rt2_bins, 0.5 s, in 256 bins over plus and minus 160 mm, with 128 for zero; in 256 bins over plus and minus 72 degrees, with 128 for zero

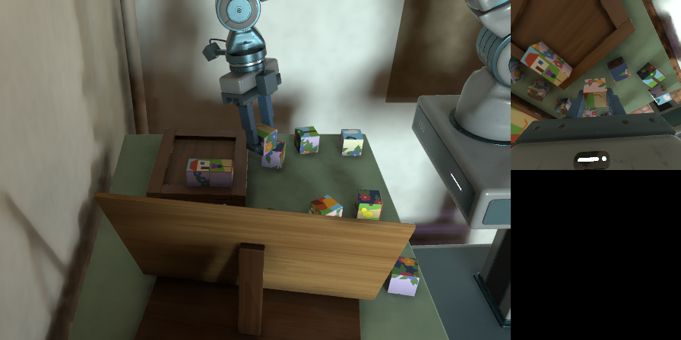R 534 71 102, -19 16 -97, -65 -76 0, 39. Camera 614 897 612, -7 -81 -58, -100 7 3

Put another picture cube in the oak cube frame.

0 173 128 128 129 128 49 189
